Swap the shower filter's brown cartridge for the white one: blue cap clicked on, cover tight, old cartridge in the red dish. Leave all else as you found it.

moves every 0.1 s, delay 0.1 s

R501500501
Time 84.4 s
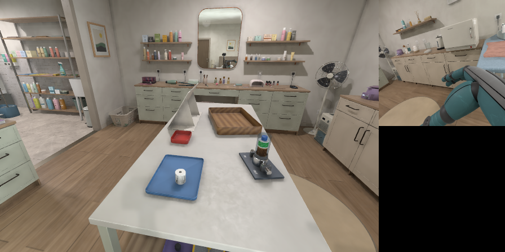C523 R625567272507549587600496494080t513490603i518589604m503590605e520562242 E519523

R501499501
R501496501e500496500
R501491501e500490500
R501485500e500484500
R501479500e500478500
R500473500e500474500
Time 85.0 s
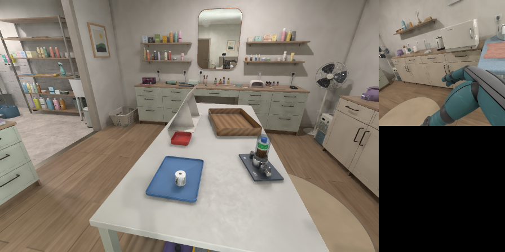C523 R625567272507549587600496494080t513490603i518589604m503590605e520562242 E519523

R500468501e500471500
R501465501e501470500
R501466501e501470500
R501467501e501470500
R501469501e500470500
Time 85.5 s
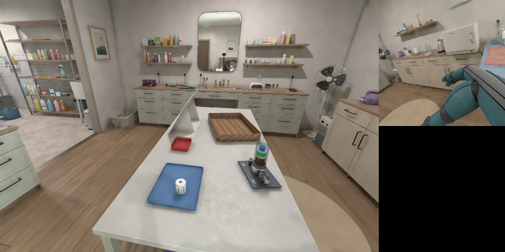C523 R625565272507549587600496494080t513490603i518589604m503590605e520563242 E519523

R501470501e500470500
R501472501e500470500
R501471501e500470500
R501470501e500470500
R501471500e500470500
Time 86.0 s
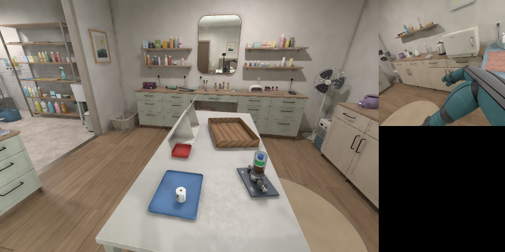C523 R625565272507549587600496494080t513490603i518589604m503590605e520563242 E519523

R501470500e500470500
R500470500e500470500
R500469501e500470500
R501470501e500470500
R501471501e500470500
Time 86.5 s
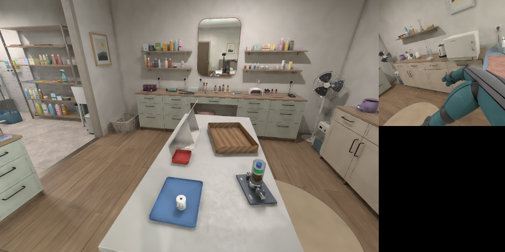C523 R625565272507549587600496494080t513490603i518589604m503590605e520563242 E519523

R501471501e500470500
R501471501e500470500
R501470501e500470500
R501470501e500470500
R501470501e500470500
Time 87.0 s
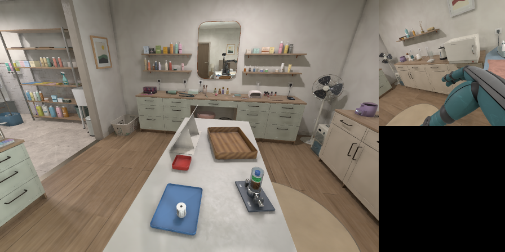C523 R625565272507549587600496494080t513490603i518589604m503590605e520563242 E519523

R501470501e500470500
R501470501e500470500
R501471501e500470500
R501473501e499471500
R501478501e499472500
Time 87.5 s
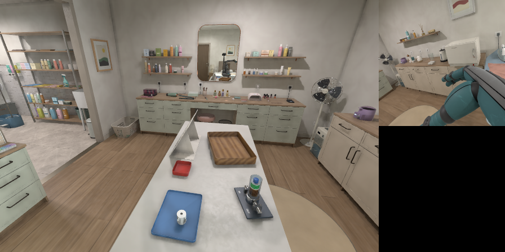C523 R625565272507549587600496494080t513490603i518589604m503590605e520563242 E519523

R501483501e499478500
R501489501e499486500
hold
hold
hold
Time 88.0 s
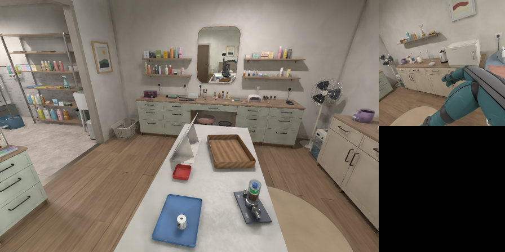C523 R625567272507549587600496494080t513490603i518589604m503590605e520562242 E519523

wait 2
E492504
E470515
E438531
E405547
E379560
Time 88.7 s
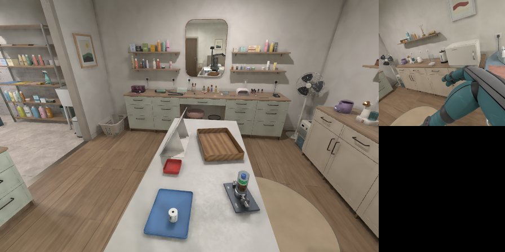C526 R620566285498549587600496505080t513490603i518589604m503590605e518560244 E513526

E366566
E368566
E385557
E414543
hold
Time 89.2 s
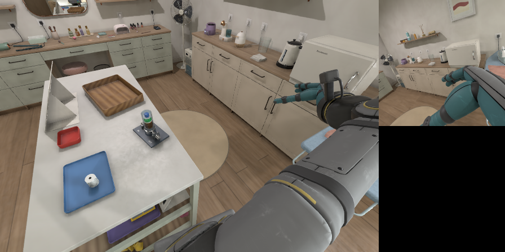C545 R559558349445549568576496565080t513490603i518589604m503590605e504553254 E475545

hold
hold
hold
hold
hold
hold
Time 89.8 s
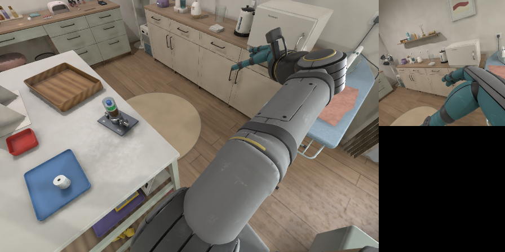C550 R538557358434549557564496577080t513490603i518589604m503590605e500552255 E465550

R500498501
R500493501e500493500
R500485501e500485500
R500478501e500477500
R500476501e500475500
R500480501e500479500
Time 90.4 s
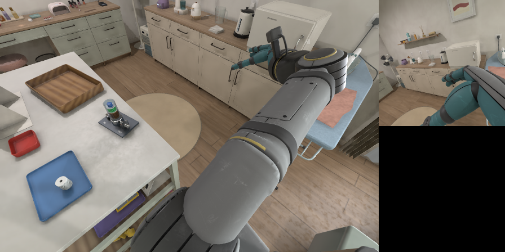C550 R538556358434549557563496577080t513490603i518589604m503590605e500553255 E465550

hold
hold
hold
hold
hold
hold
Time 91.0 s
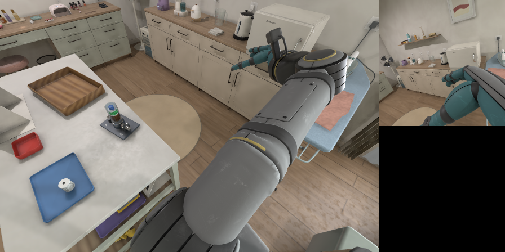C550 R538557358434549557563496577080t513490603i518589604m503590605e500552255 E465550

hold
Re495500505
hold
hold
hold
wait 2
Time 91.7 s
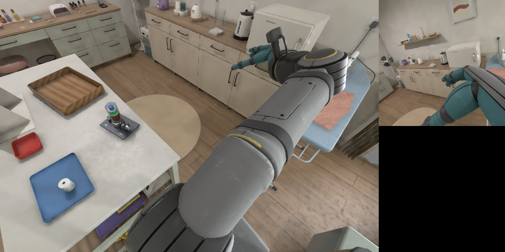C550 R538557358434549557564496577080t513490603i518589604m503590605e498551256 E465550

B502500502
B512499510
B528498522
B542497532
B549497537
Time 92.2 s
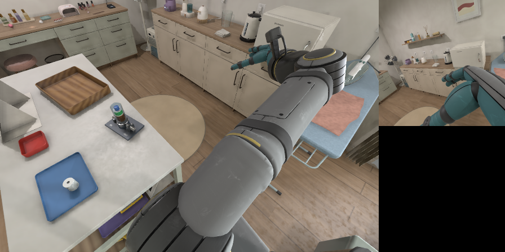C550 R537556358434548557563496577080t513490603i518589604m503590605e499551256 E465550

B547497537
B537498530
B522498518
hold
hold
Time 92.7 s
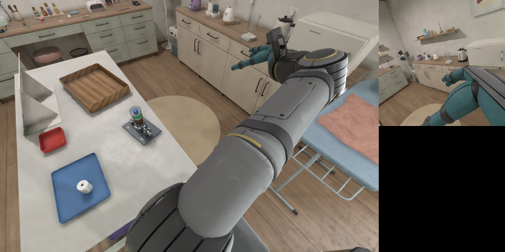C550 R538557358434549557564496577080t513490603i518589604m503590605e499551255 E465550

hold
hold
hold
E508500
E530499
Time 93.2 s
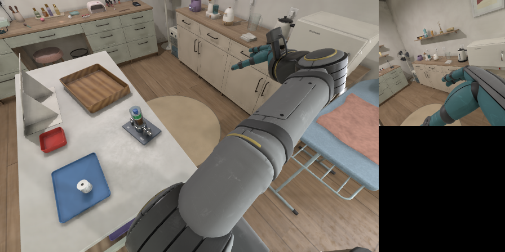C550 R538557358434549557564496577080t513490603i518589604m503590605e498551256 E465550

E563497
E597496
E622495
E632495
E627495
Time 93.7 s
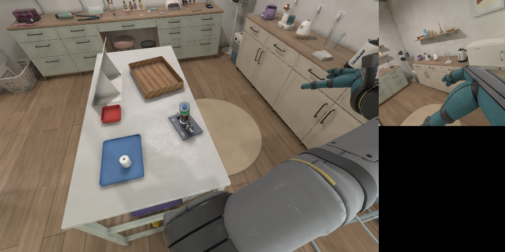C549 R587557331463549579590496544080t513490603i518589604m503590605e509552255 E489549

E606496
E572497
hold
hold
hold
